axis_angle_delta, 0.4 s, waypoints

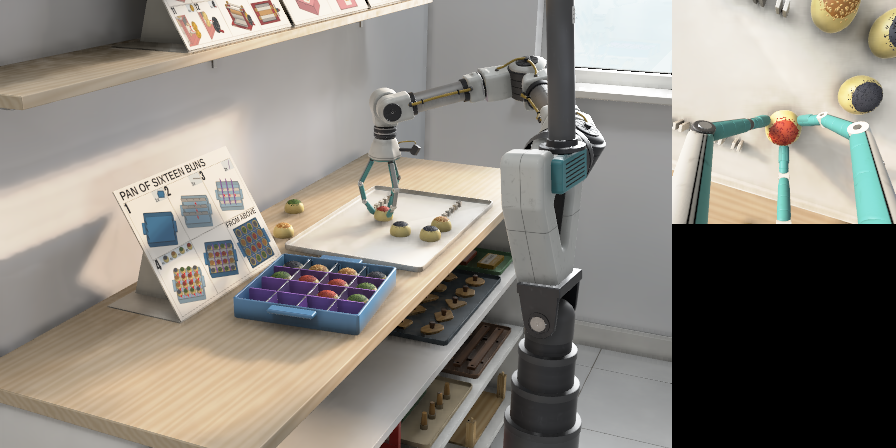R 611 -350 34, 0 0 -100, 2 100 0, 42, tips 0 -28 199, 23 13 199, -24 14 199. Base. Camera -609 1709 821, 53 -79 -33, -83 -55 0

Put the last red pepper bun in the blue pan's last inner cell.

position: -0.7 3.1 4.9; gripper: 2.7; thumb: 0.0 0.5 -0.1; index: -0.7 -0.4 -0.3; middle: 0.8 -0.4 -0.2
base: 0.0 0.0 0.0
